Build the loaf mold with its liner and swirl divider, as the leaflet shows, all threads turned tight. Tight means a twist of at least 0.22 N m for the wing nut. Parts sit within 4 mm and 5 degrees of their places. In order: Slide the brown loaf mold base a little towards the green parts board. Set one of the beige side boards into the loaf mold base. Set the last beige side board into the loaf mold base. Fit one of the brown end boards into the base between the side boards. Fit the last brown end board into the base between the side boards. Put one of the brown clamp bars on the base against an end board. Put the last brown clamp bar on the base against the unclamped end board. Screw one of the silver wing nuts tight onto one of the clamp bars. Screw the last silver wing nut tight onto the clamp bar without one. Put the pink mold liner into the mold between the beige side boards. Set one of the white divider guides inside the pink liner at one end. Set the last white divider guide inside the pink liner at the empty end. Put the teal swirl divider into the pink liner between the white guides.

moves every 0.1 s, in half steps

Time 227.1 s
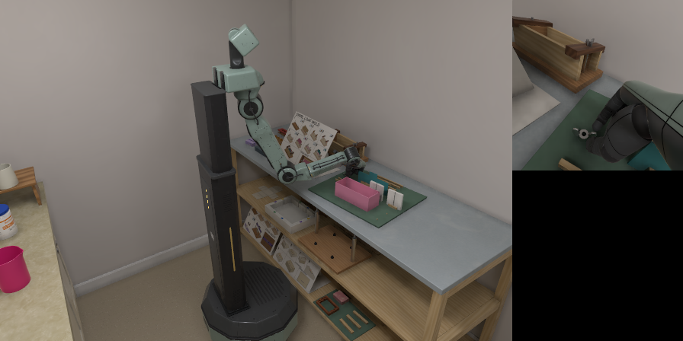C529 R619768718483594529575493566004t519540649i521573650m508552590r487548580e526735672

Rt500506500
Rt500506500i500495500
Rt500505500i500495500
Rt500505500i500495500
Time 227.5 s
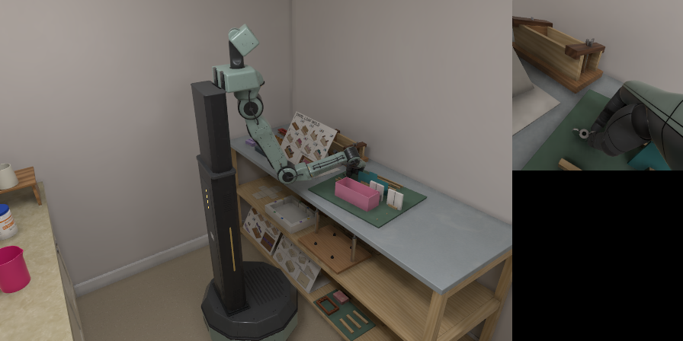C529 R619768718483594529575493566000t519547649i522567651m508552590r487548580e526735671

Rt500502500i501495500
Rt501505498i501495498m500500499r500500499
R500498500t501511496i502490496m500500496r500500497
R500486500t502517494i503486494r500500496
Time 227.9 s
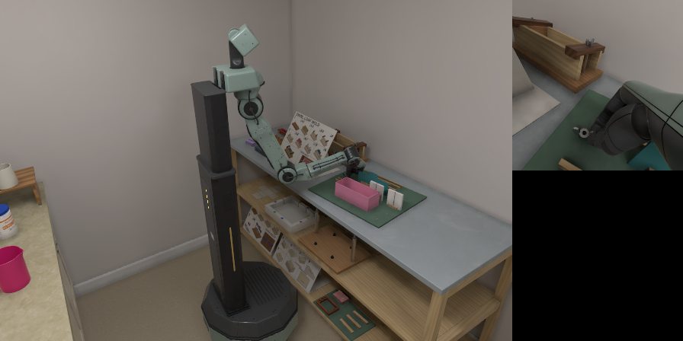C529 R619767718483594529575493566000t519548649i522566650m508552587r487548578e526735671

R500472500t501515494m500500496r500500496
R500466500i502485494m500500496r500500496
R500468500m500500496r500500497
R500480500t502515495m500500496r500501497
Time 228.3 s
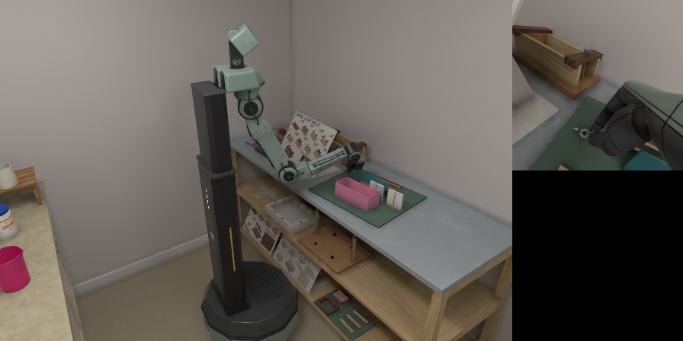C529 R619761718483594529575493566000t519548648i522565650m508552582r487548573e527735672

R500494500i502486495m500500496r500501497
hold
Rm500500497r500501497
R500496500
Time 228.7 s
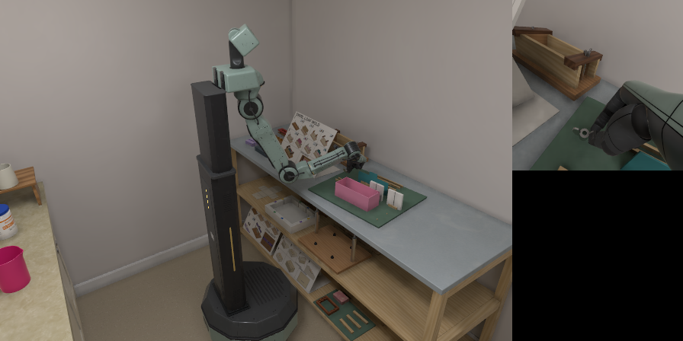C529 R619760718483594529575493566000t519549648i522566650m508553578r487550569e527735672

R502476504m500501497r500501498
R501452514500502500500
R503436540500504502500m500501498r500502499
R506430569500508502500
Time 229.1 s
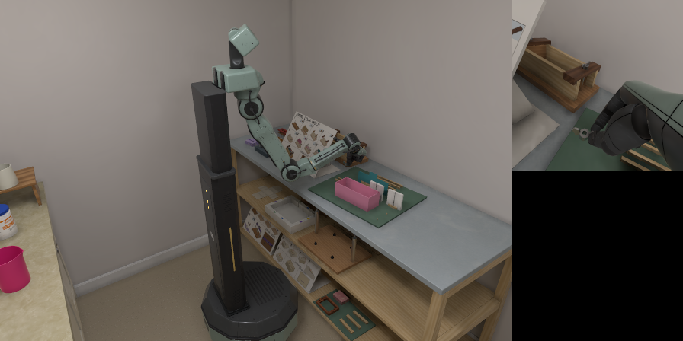C529 R620749724483594530577494564000t519549648i522565650m508554576r487551568e530733673

R511436591498510502500
R510448603500510504500
R506458599500512504500
R505466591500512502500
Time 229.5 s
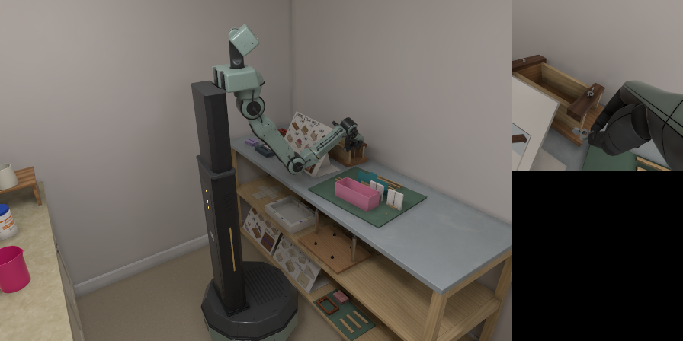C529 R622738745483594530582497557000t519549648i522566650m508554575r487552568e537728683

R502472578502510500500
R498476570502508500500
R497480566500508500500
R495482564500508500500
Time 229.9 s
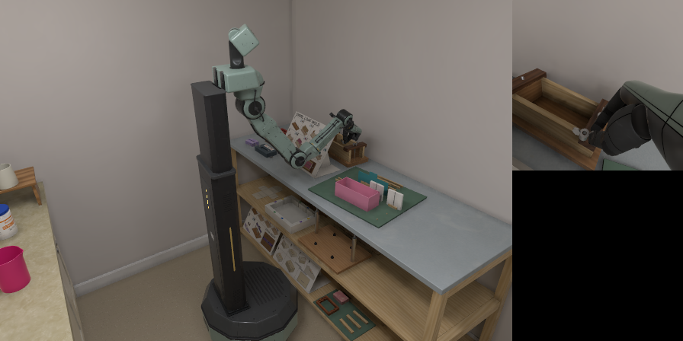C529 R622733761484594531586497552000t519549648i522566650m508554575r487552568e539725692

R493484562500510500500
R491486561500510500500
R488484567502510498500
R486484573502510498500
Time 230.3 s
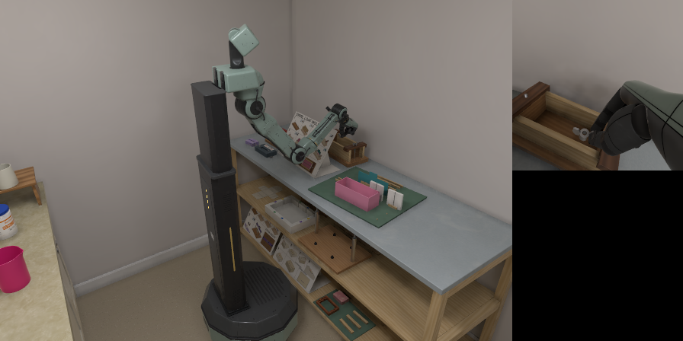C529 R620730776487593533589497545000t519549648i522566650m508554575r487552568e539722700

R483486579500512500500
R483486589500514500500
R480488599500514500500
R475490606502516500500
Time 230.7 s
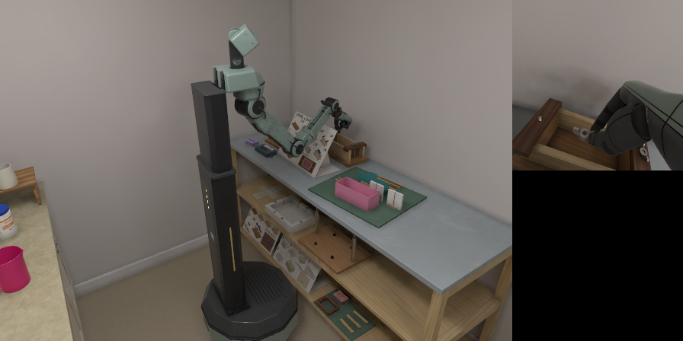C529 R616727797489593534593498535000t519549648i522566650m508554575r487552568e538718712

R475492612502518500500t504514495
R473500612500518500500
R476518596500516498500
R482538573502512498500
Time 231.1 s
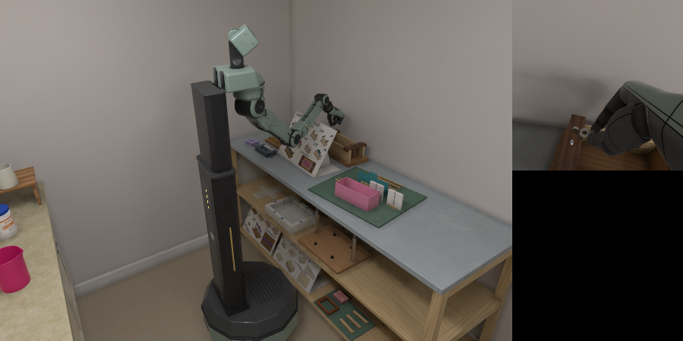C529 R611730819493593535597498524000t520549648i522565650m508554575r487552568e535710726

R491540539
R497532512
R502518500
R500508498500502500500
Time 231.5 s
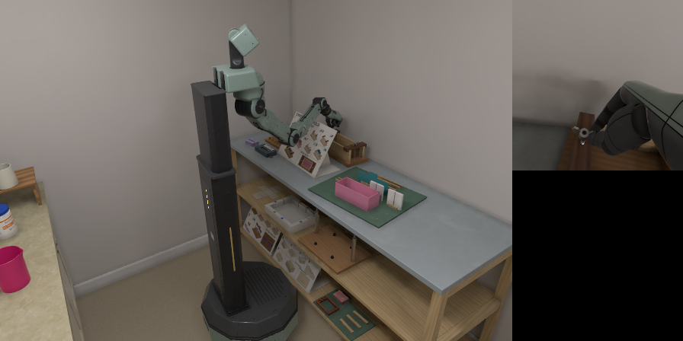C529 R611735823494593536597498522000t520549648i522565650m508554575r487552568e533709728

R500502498500502500500
hold
hold
R500508498500496498500
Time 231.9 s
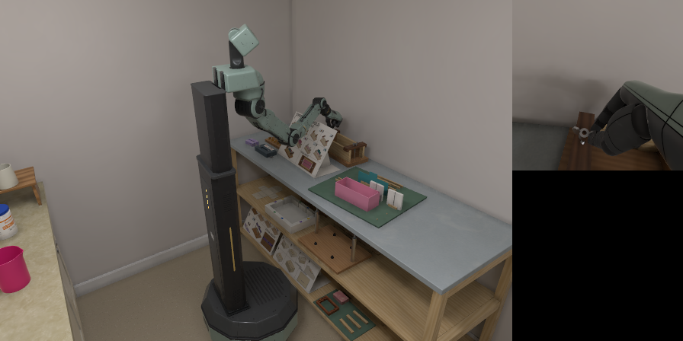C529 R611736823494593536598498522000t520549648i522565650m508554575r487552568e533710728

R498516496498494498500
R498518496
R500514500
R500512500
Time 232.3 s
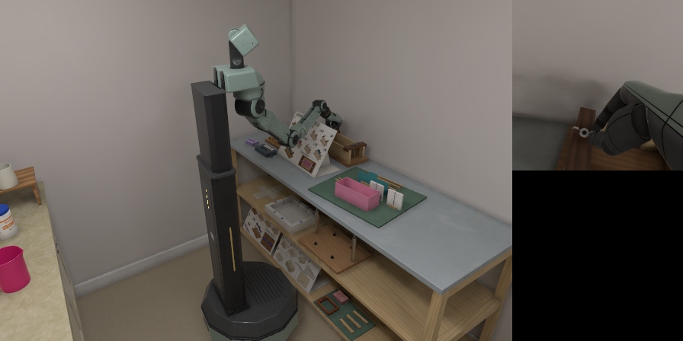C529 R610739822494593535597497524000t520549648i522565650m508554575r487552568e533711727

R500510500
hold
R500504500500502500500
R496506500500516500500
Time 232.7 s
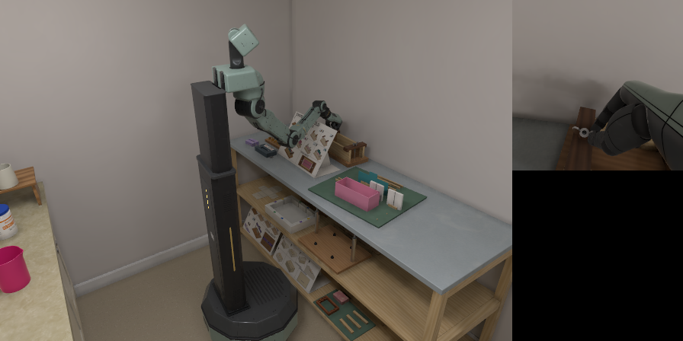C529 R610740822495593536598497522000t520548648i522565650m508554575r487552568e532711727

R492506497500530502500
R490504497498536502500
R490504499498536500500
R490504499498536500500
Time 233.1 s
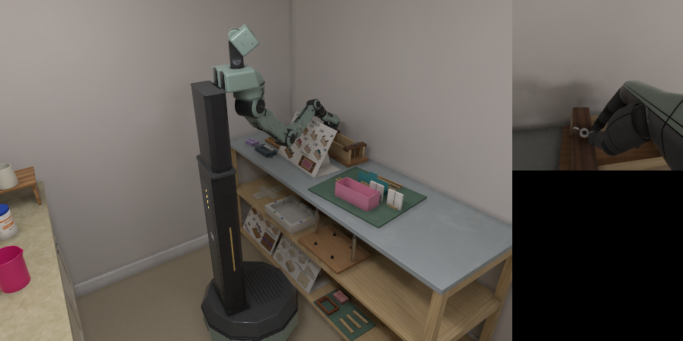C529 R609740822504593536600497496000t520548648i522565650m508554575r487552568e529711730

R490504499498538500500
R490504501500538500500
R490504501500536500500
R490504503498536500500
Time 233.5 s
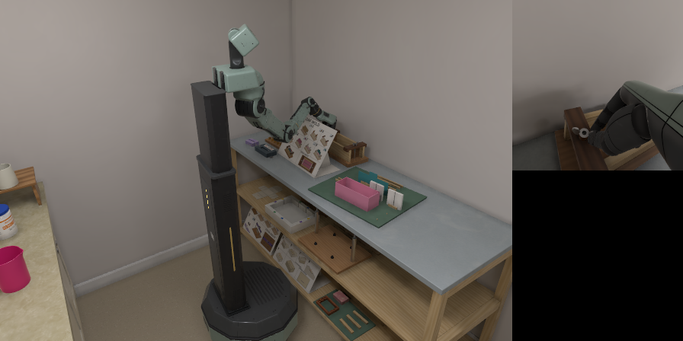C529 R608740822514593534595497468000t520548648i522565650m508554575r487552568e526707736

R490504503498538500500
R490502503498538502500
R492502503498534502500
R494500503498520500500
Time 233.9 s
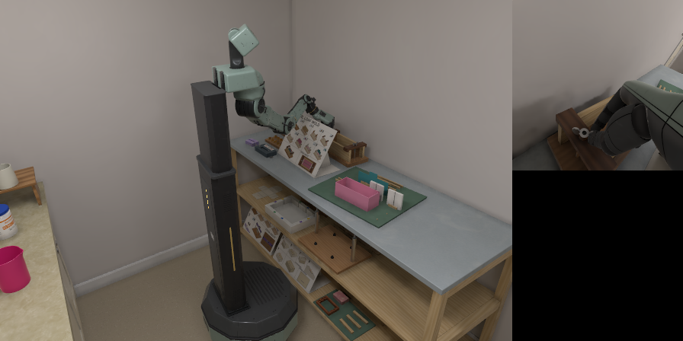C529 R606740823522593528583497445000t520548648i522565650m508554575r487552568e525698744

R496498502
R500496500
R500496500500500500500
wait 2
R500498500
R500502500t502511497i502489496
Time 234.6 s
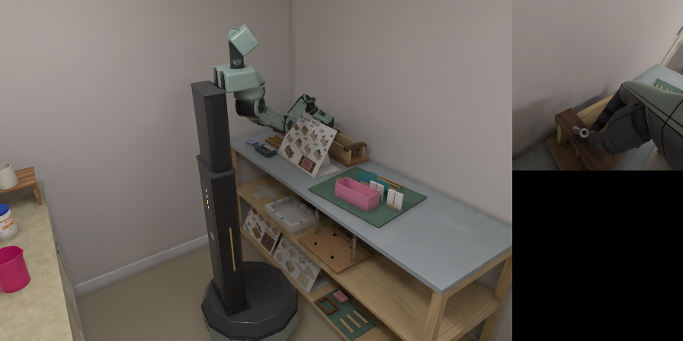C529 R606740823522593528583497444000t520548648i522565650m508554575r487552568e525697745

Rt501504499i501496499
Rt500499500i500501500
hold
Rt500499500
Ri500501500
Rt500497500i499503500
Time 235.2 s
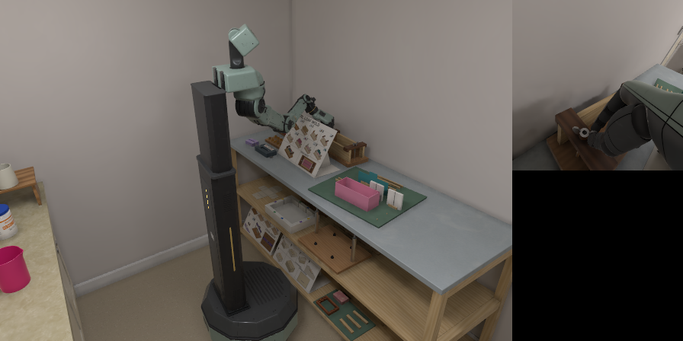C529 R606740823522593528583497444000t519546649i522568650m508554575r487552568e525697745

Rt501492499i499507499m500499503r500498503
Rt500489500i498510500m500499505r500499506
Rt500488500i499511500m500499509r500499506
Rt500489500i499511500m500499508r500499507
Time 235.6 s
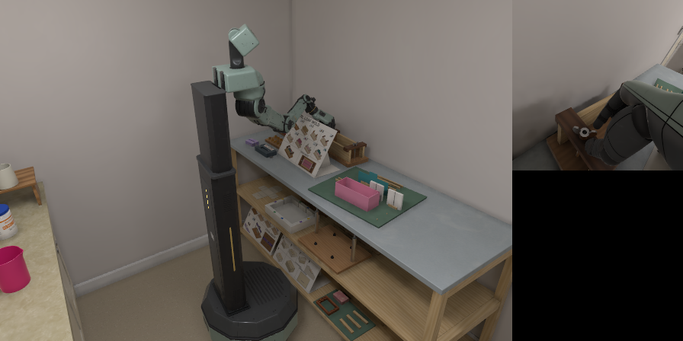C529 R606740823522593528583497444013t519534649i520579650m508552583r487550574e525697745

Rt500491500i499508500m500501505r500499505
Rm500500503r500498505
Rm500500503
hold
Rm500500502
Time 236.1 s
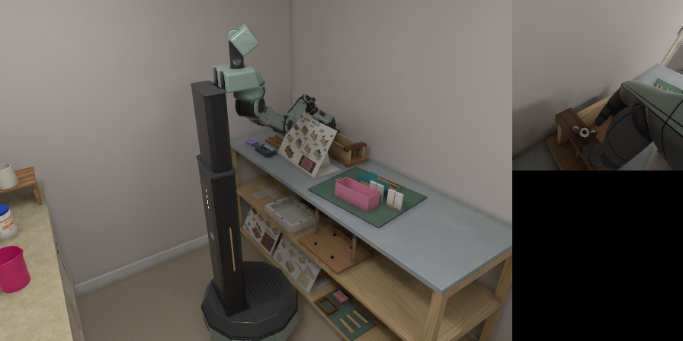C529 R606740823522593528583497444023t519527649i520585650m508552588r487548580e525697745

R498500498
R491500493494492505500
R481500488485484511500
R469498491481482510500
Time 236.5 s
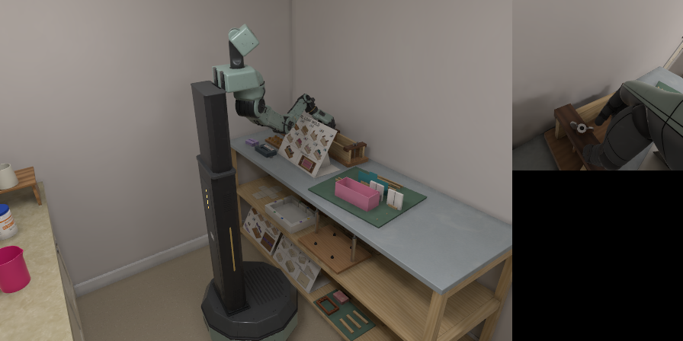C529 R604740821517596524586497449023t519527649i520586650m508552589r487548580e525698744

R458498501481482508500
R457498514481482508500
R464498525483482509500
R479498536488480505500
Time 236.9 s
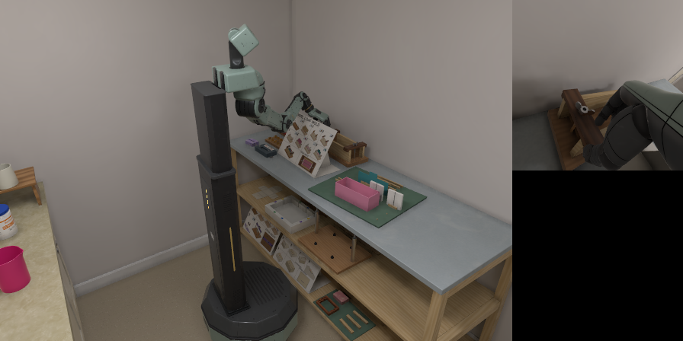C529 R594740823508599512593497462023t519527649i520586650m508552589r487548580e523695747

R491500539492482503500
R496500524498490502500
R499498508
hold
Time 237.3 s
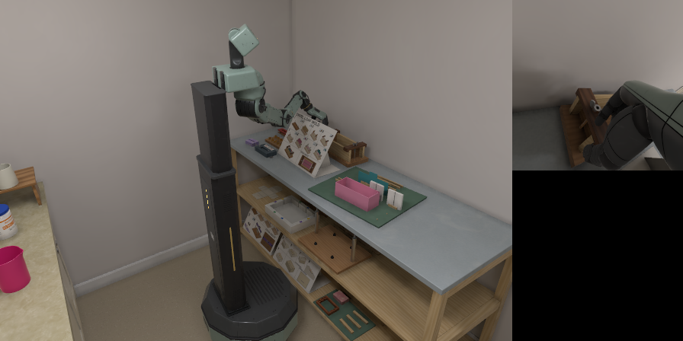C529 R593740829506599509596497471023t519527649i520586650m508552589r487548580e523690751

hold
R513500511502492500500
R524500524504484500500
R532500521504482498500
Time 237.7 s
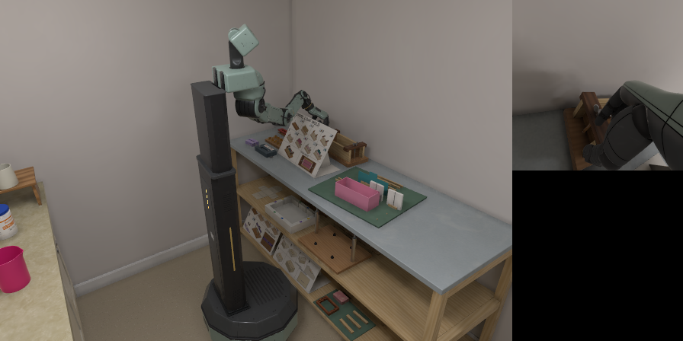C529 R596740831505599511597498476023t519527649i520586650m508552589r487548580e525688751

R533500511504482498500
R530500502502480500500
R526498496498480500500
R527502488496482500500i500503500
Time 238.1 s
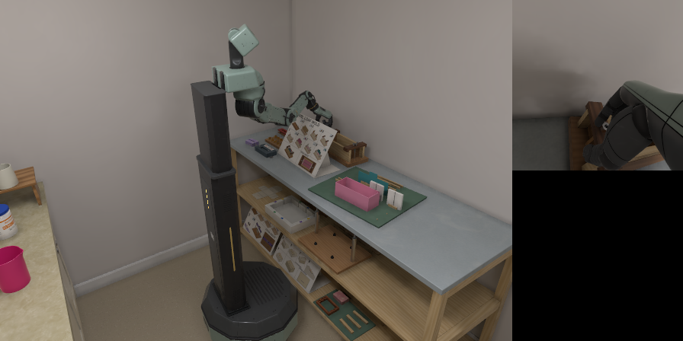C529 R602740833504599512600497491022t519527649i520583650m508552589r487548580e528688749

R528502478496482500500
R523502470496482500500i499504500
R513502465494482500500i499504500
R501502462494482500500
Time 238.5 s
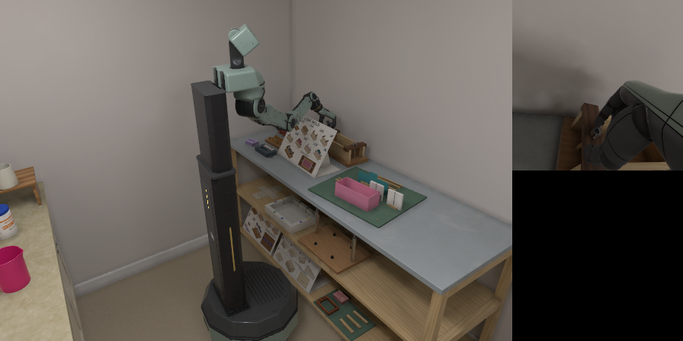C529 R606740827503600508600497505023t519527649i520585650m508552589r487548580e530695743

R491502463496482500500i499503500
R480502470496482502500i499501500
R476500480494482500500i499499500
R473500490494482500500i499497500
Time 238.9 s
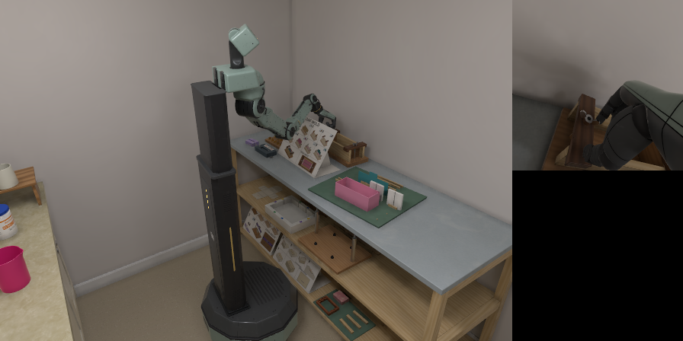C529 R603740821502600505598497520026t519527649i519590650m508552589r487548580e528705737

R470500500496482500500i500496500
R473500512500482502500i500494500
R480502518504482502500i500493500
R490502523508480503500i500493499
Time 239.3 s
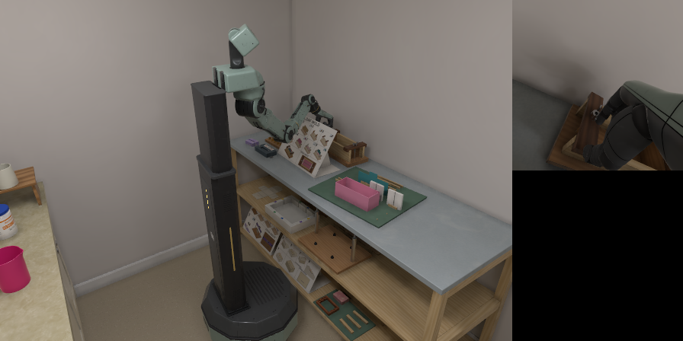C529 R598740822502600505595497532024t519527649i519587650m508552589r487548580e526708735

R500502530508480505500
R512500529508480505500
R524502522506480502500
R531502509506482502500i499502501
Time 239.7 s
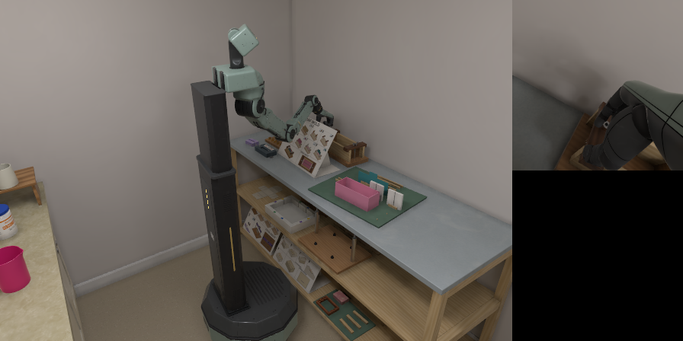C529 R599740828498600510588497547021t519527649i520581649m508552589r487548580e529705735

R536500499506482502500i499504501
R537502489504482502500i499505501
R534502479504482502500i499505500
R527500470506482504500i499504500
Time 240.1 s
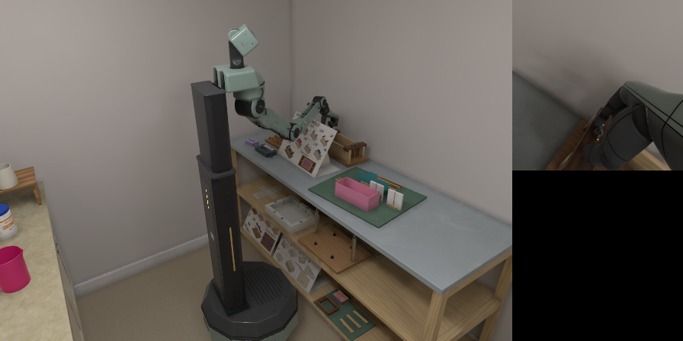C529 R606740827495599512581497559023t519527649i520584650m508552589r487548580e535704732

R519500463506482504500i499504500
R509500461504482504500
R497500462504482504500i499500500
R487500469504482504500
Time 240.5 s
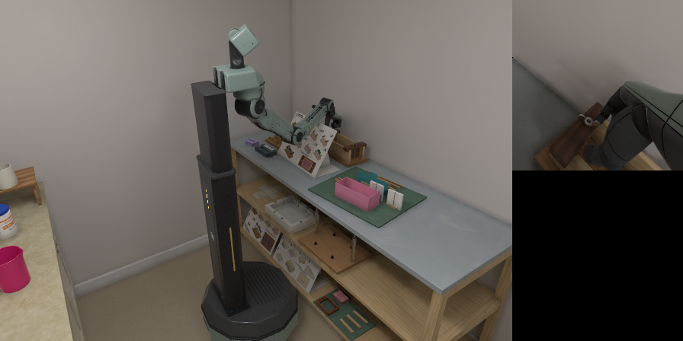C529 R608740819490598515572497570025t519527649i519590650m508552589r487548580e538707726

R478502478504482504500i500496499
R475502490502482504500i500495499
R474502500502482504500i500494499
R477500512502482502500i500494500
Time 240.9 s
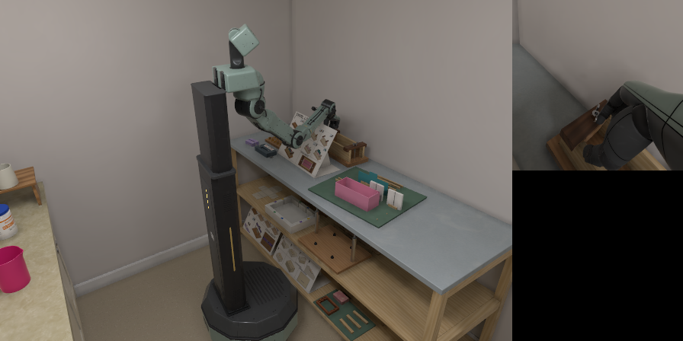C529 R603740816486598515562497579025t519527649i519588650m508552589r487548580e538710723

R478500522500480500500i500495500
R490500529496480498500
R497500534496480496500
R509500533497480494500
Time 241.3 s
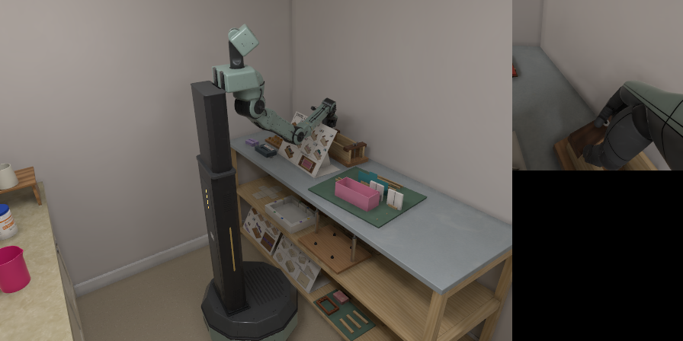C529 R601740822485598511549497587021t519527649i520581650m508552589r487548580e540705726

R522500526497482492500i499503500
R533500515497482492500i499505500
R538500505499482494500
R537500493499482494500i499505500
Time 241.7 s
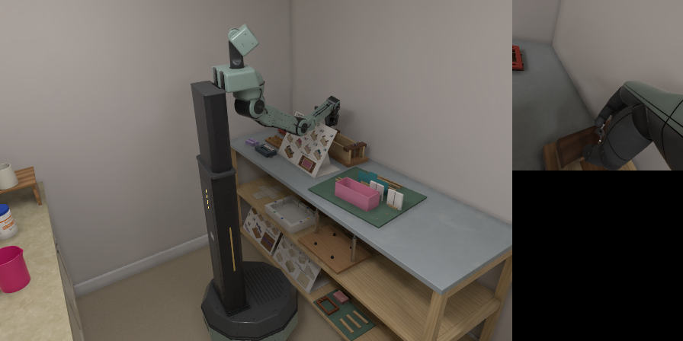C529 R606741826489599507535498594022t519527649i520584649m508552589r487548580e546694731

R534498483499482494500i499504501
R528498474500484496500
R519500469500484496500
R509500467500482496500
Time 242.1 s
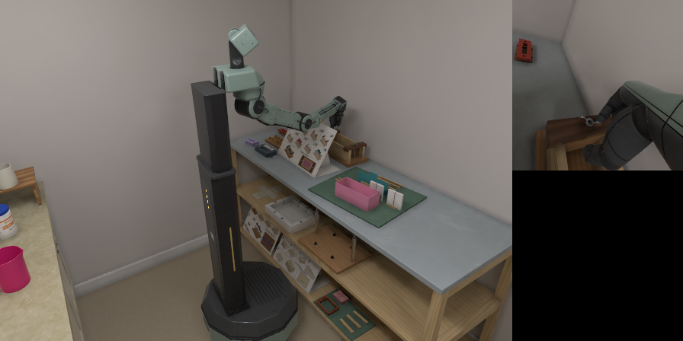C529 R612741821492600505522497597025t519527649i519589651m508552589r487548580e551690730

R499500468498482498500i500497499
R486500473498482500500i500496499
R480502480500482502500i500495499
R473500492500482500500i500494499
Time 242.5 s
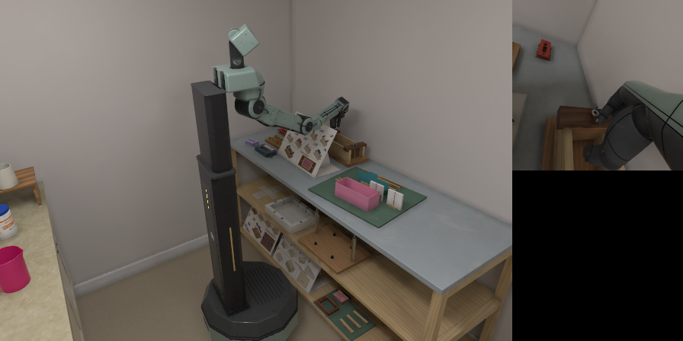C529 R610741815493600504508497600025t519527649i519590650m508552589r487548580e552692727

R470500504498480496500i500494499
R471500516499480492500i500495499
R476500524501480488500i500497500
R485500531501480482500
